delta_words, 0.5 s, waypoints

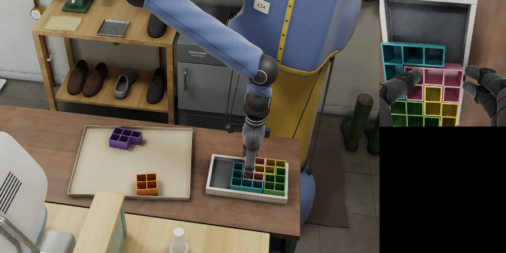R 203 1205 1119, 0 100 0, 16 0 99, 72, tips 0 -48 176, 15 47 178, -15 46 178. Base. Camera 1266, 0 68 73, 100 -1 0

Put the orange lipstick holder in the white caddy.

R up 17 tipaway 0 open 1t500500500i500500500m500500500 B500500500
